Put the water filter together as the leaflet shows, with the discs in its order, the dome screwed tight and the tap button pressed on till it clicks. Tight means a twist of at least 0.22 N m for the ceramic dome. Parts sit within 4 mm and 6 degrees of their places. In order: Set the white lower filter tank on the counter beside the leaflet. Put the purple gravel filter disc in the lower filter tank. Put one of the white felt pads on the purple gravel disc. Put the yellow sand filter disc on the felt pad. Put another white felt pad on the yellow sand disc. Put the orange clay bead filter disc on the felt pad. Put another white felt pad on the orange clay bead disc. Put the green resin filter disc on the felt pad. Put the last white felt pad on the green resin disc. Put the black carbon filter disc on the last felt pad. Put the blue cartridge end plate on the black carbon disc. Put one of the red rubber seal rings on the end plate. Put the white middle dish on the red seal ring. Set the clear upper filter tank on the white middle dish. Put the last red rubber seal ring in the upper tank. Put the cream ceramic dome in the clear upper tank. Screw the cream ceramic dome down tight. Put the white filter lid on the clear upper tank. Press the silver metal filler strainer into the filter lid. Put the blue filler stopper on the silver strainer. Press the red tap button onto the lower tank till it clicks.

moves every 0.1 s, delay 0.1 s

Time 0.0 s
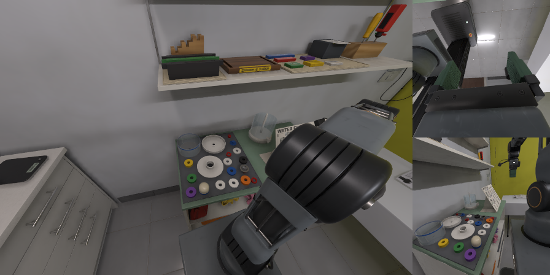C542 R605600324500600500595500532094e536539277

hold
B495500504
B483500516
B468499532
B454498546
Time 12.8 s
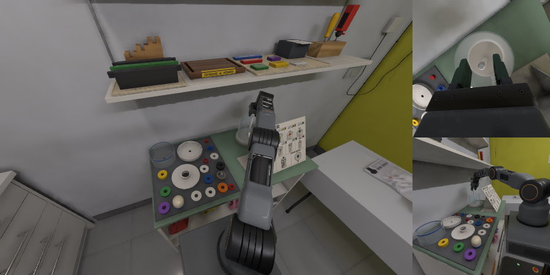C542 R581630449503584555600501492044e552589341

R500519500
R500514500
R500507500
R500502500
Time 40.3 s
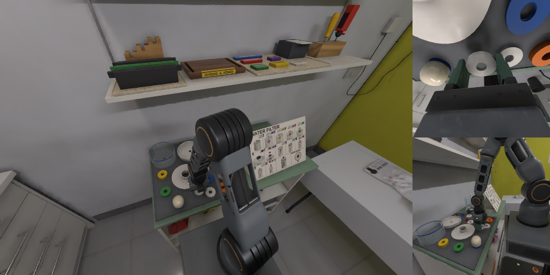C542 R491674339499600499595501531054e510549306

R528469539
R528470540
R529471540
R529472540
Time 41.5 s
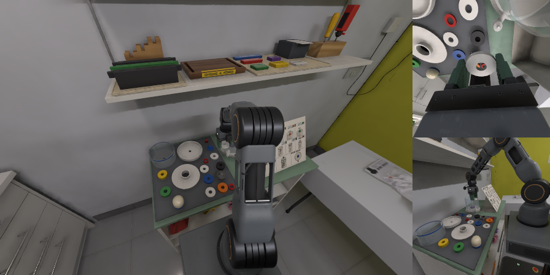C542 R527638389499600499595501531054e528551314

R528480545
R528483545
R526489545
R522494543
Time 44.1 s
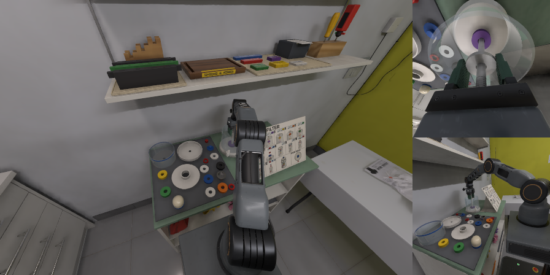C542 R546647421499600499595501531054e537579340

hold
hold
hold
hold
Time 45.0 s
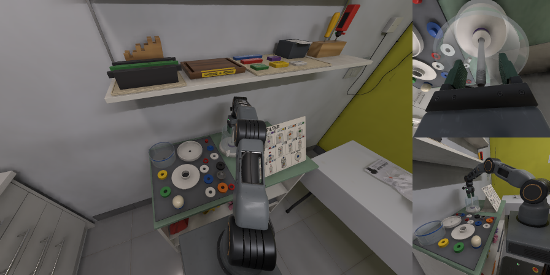C542 R546641421499600499595501531065e537577339

R496472494
R490480488
R477490480
R463497475500501500500
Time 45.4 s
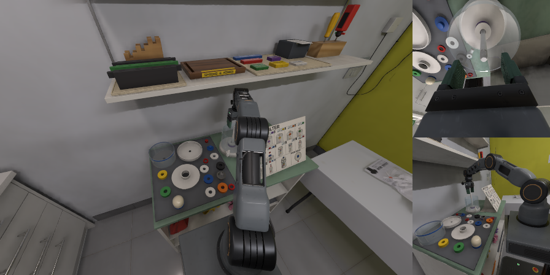C542 R544630419499600500595501531073e535572336

R455503471500502500500
R452507472500502500500
R451511473499502500500
R450512474499502500500
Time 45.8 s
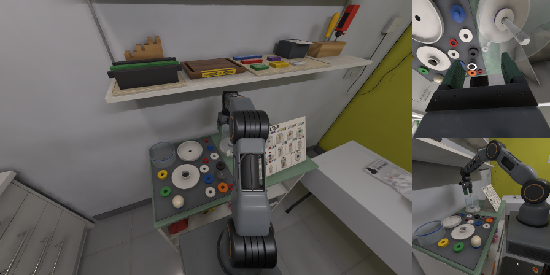C542 R527630408500600500596500529073e528560326

R451513474500502500500
R451515474500503500500
R451516475
R451517476499502501500
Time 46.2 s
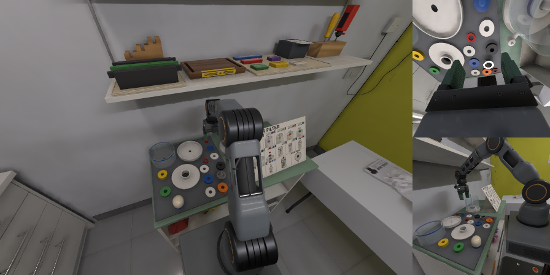C542 R506636397500600500597500526073e520555320

R451517476500503501500
R451518476500503500500
R451519476500503500500
R452520477
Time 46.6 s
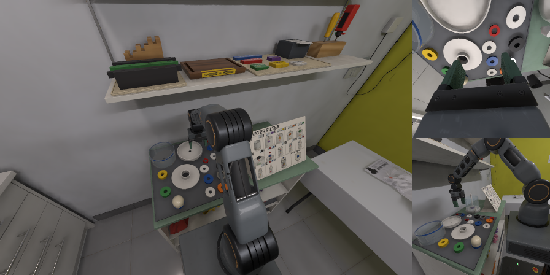C542 R486643387500600500597500522073e512555317

R453521477500502501500
R452521477500502501500
R452523477500503500500
R453523478
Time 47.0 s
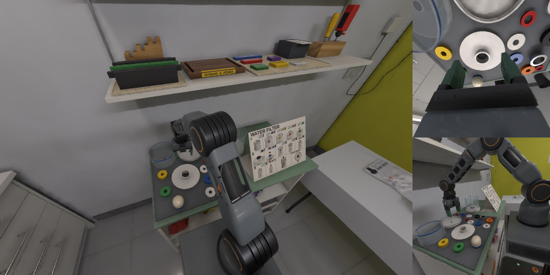C542 R466652378500600500598500519073e502558316

R454525479500502501500
R455527479500502501500
R457529480
R462530483500501500500
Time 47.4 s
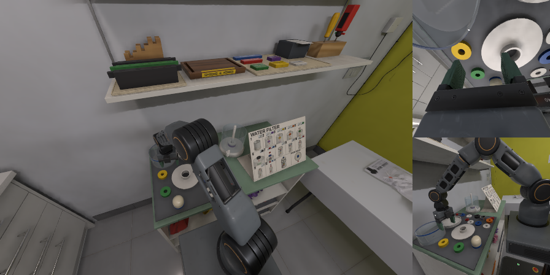C542 R446662369500600500599500516073e491564316

R475527489
R488522494
R496512498
hold
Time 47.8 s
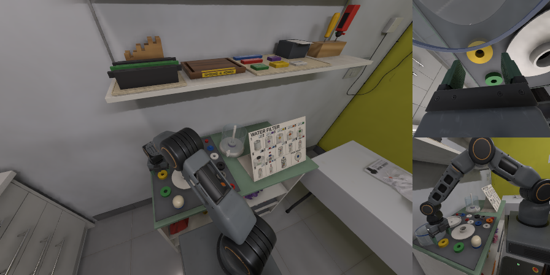C542 R435674364501600500599499515073e482572317

hold
hold
hold
R500509500
R500517500
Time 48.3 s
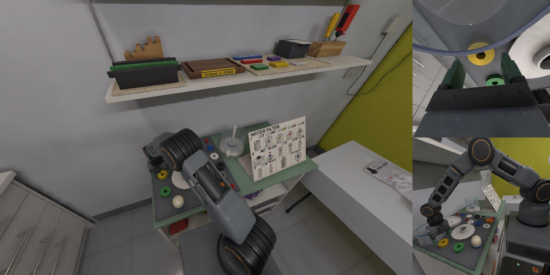C542 R434675364500600500599500515073e482573317

R500520500
R500515500
R500509500
hold
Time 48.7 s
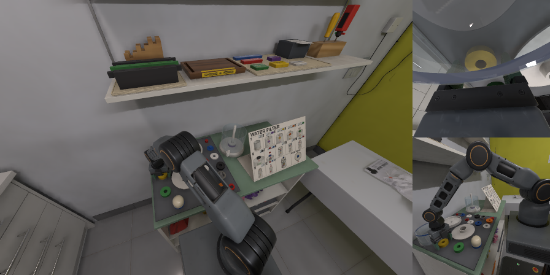C542 R434682364500600500599500515073e480577319

hold
hold
hold
R500500500500500500472
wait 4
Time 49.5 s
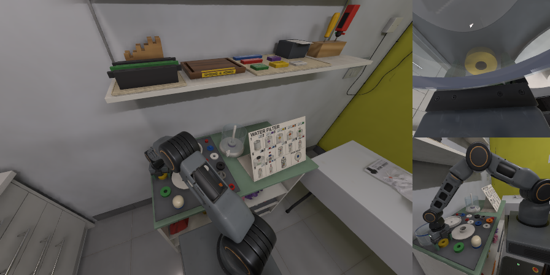C542 R434682364500600500599500515071e480577319

hold
hold
hold
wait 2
R502491501
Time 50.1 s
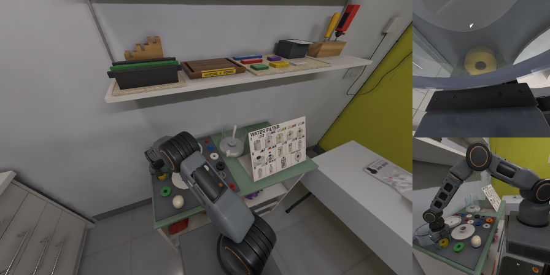C542 R434682364500600500599500515055e480577319

R507483503
R518478510
R530477516
R539476521
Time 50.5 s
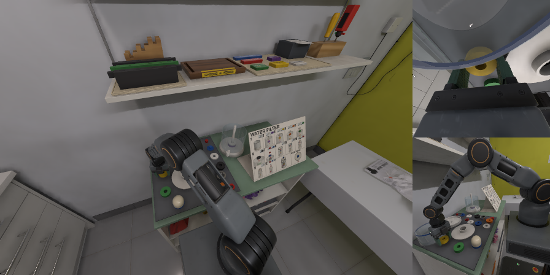C542 R438677365500600500599500515055e483573319

R544476522
R545476523
R545476523
R545476523
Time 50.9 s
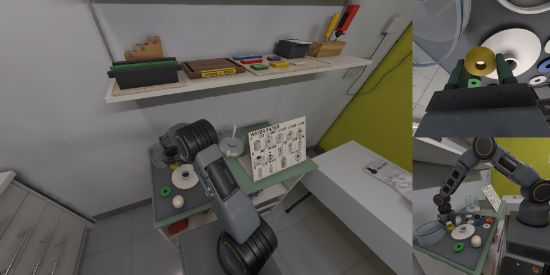C542 R455667374500600500599500515055e494565320

R546477523
R546477524
R546477524
R545477524
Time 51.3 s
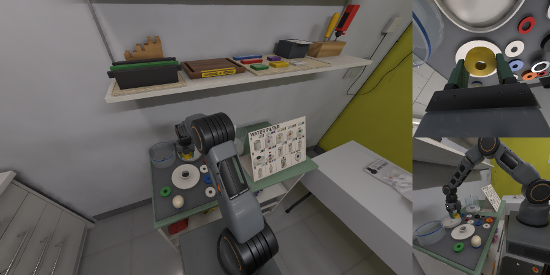C542 R474657383500600500599500515055e505560321

R545478523
R546478523
R546478524
R546478524
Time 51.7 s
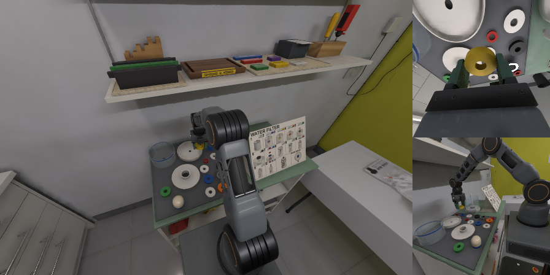C542 R493648393500600500599500515055e514558322

R545478524
R546478523
R546479523
R546479524
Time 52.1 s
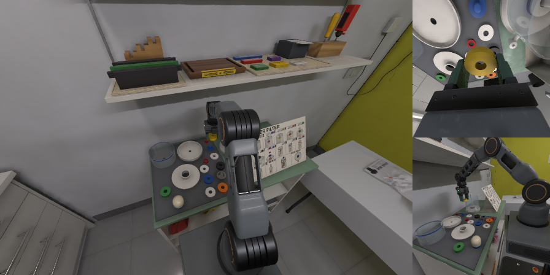C542 R512638403500600500599500515055e522559325

R546480524
R546481524
R546483523
R541488521
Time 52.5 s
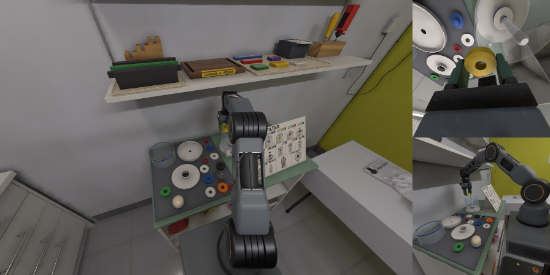C542 R532630413500600500599500515055e530564330

R533494517
R519503510
R509509505
R502508501
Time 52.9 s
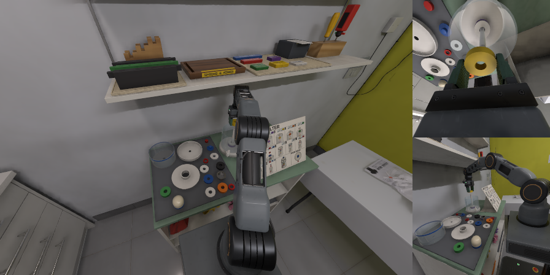C542 R545627419500600500599500515055e536572336

hold
hold
hold
hold
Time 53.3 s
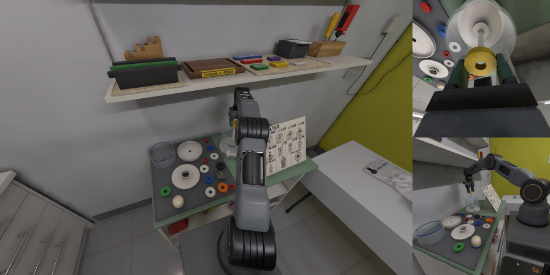C542 R546629420500600500599500515055e536573336

R500504500
R500508500
R500512500
R500516500
R500524500
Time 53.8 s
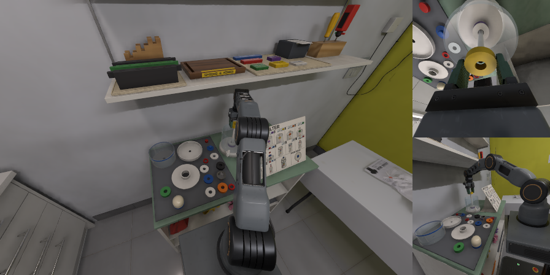C542 R546632420500600500599500515055e536573336

R500531500
R500531500
R500525499
R500514499
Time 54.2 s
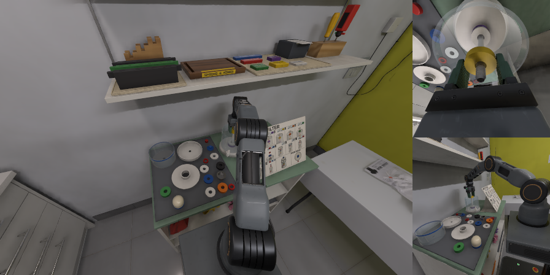C542 R546644420500600500599500515055e537576338

hold
hold
hold
R500500500499501500514
R500500500500501500510
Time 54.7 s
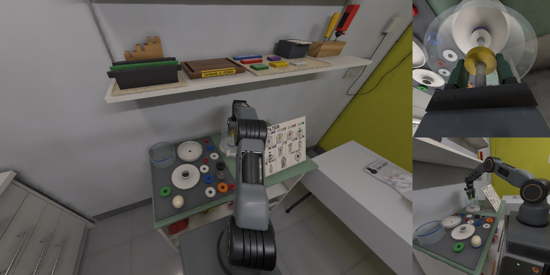C542 R546647420500600500599500515055e537576338

R500500500500500500500
R500499500
hold
hold
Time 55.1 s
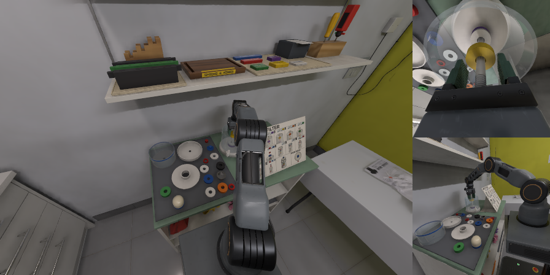C542 R546647420500600500599500514064e537577339

hold
hold
R500486500
R500471500
R500462500
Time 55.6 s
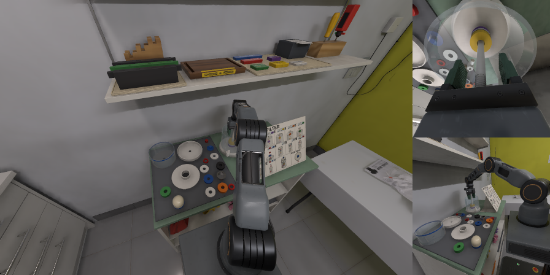C542 R546646420500600499599500514065e537576338

R500464499
R500470494
R499477484
R494487470500499500500
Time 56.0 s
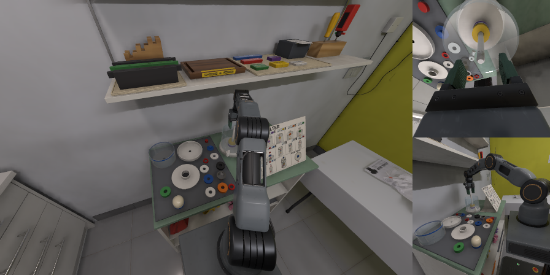C542 R546631419500600500599500514065e536572335

R488496460500497500500
R480508455500496500500
R474520456499496500500
R470531463499496500500
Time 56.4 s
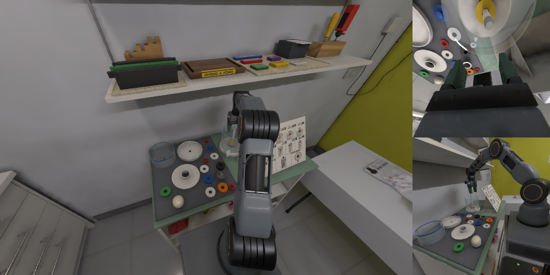C542 R541629404500600500598500518065e533557323

R467538473499495500500
R467543486500495500500
R467547496500496500500
R470549507499496501500
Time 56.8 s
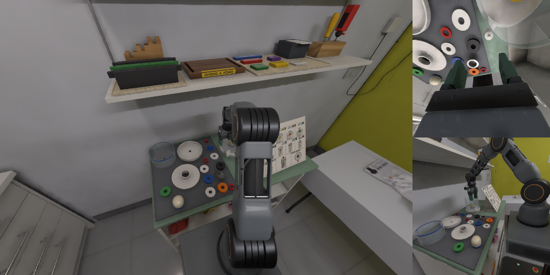C542 R528644392501600500597500524065e528554319

R473548514499496501500
R477548519500496501500
R482546519501497500500
R490538514501498500500
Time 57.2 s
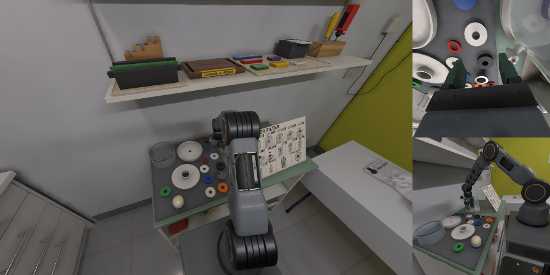C542 R517664397500600499596500530065e523565330

R496527508
R499513503
hold
hold
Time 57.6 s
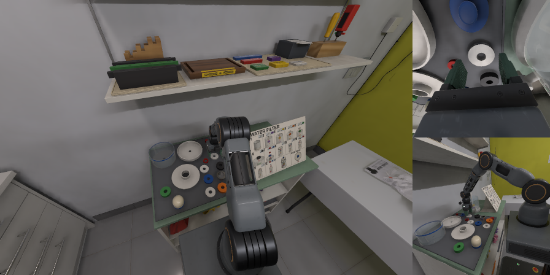C542 R514677401500600499595500531065e521573336

R500500500
hold
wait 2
R500508500500500500497
R500516501500500500507
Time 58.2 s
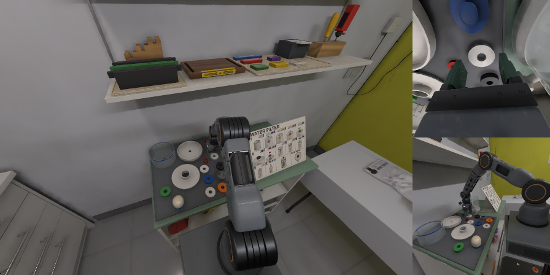C542 R514677401500600500595500531065e521573337

R500518501
R500514500
R500508499
hold
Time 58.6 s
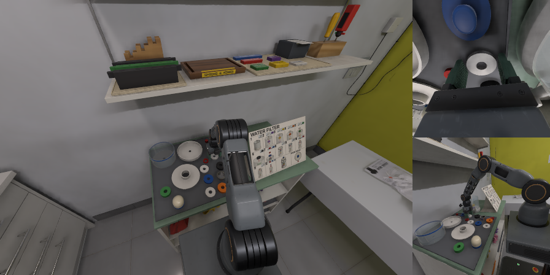C542 R514683401500600499595500531062e521577339

hold
hold
hold
R500500500500500500483
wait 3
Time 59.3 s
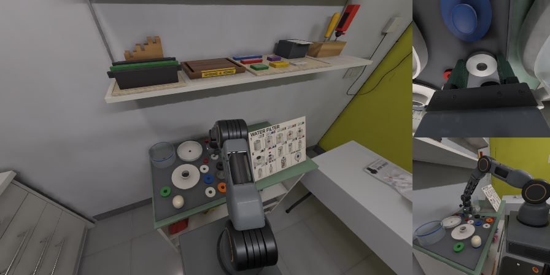C542 R514684401500600500595500531056e521577339

hold
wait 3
R500488500
R500474501
R500459501
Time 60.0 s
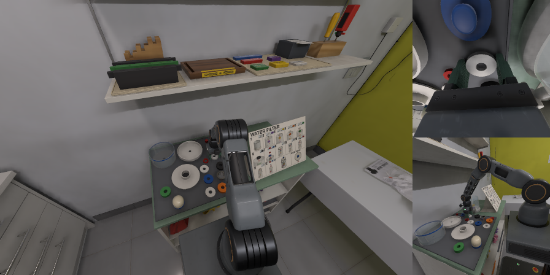C542 R514682401500600499595500531055e521576338

R501452500
R501448501
R502447501
R505448503
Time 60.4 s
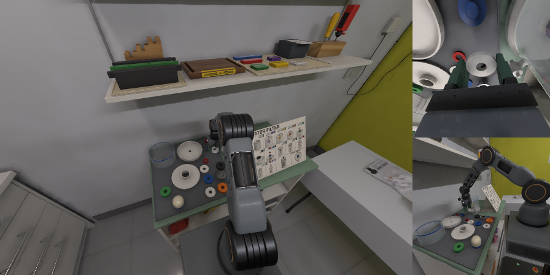C542 R514663401500600500595500531055e522567332

R508449505
R514452509
R520456512
R529464517
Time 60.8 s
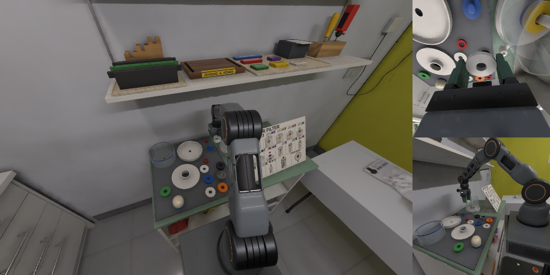C542 R517642403500600500595500531055e524560326

R536473521
R541483524
R543489526
R540495525
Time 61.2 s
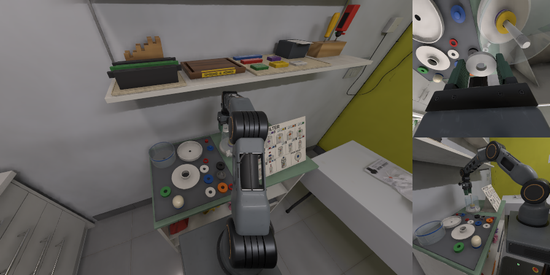C542 R531630411500600499595501531055e530563329

R534500522
R521505516
R510508510
R502506504
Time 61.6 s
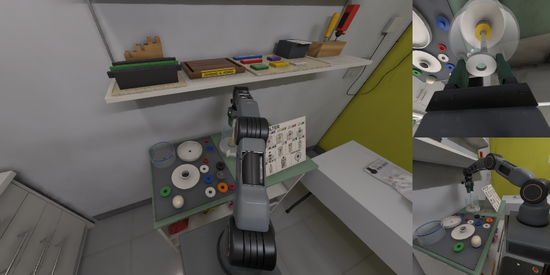C542 R545629420500600499595501531055e536574337

hold
R500500500
hold
hold
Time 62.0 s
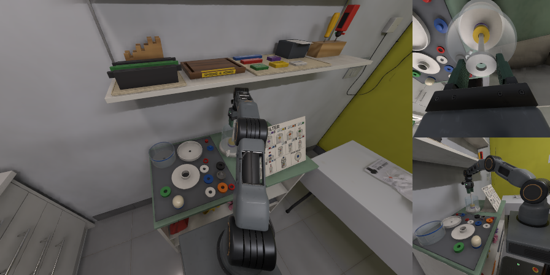C542 R546630421500600500595500531055e536575338

hold
R500503500
R500507501
R500511501
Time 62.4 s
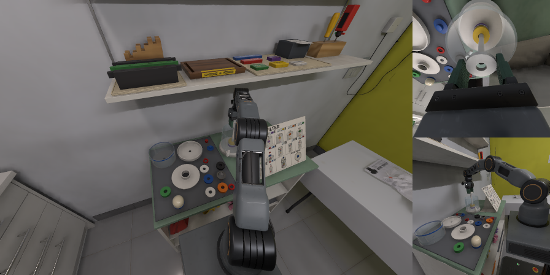C542 R546631421500600500595500531055e536575338

R500515500
R500522499
R500529500
R500529500
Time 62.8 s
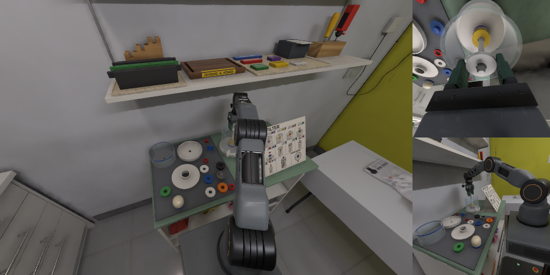C542 R546639421500600499595500531055e536576339

R500524500
R500513500
R500505500
hold
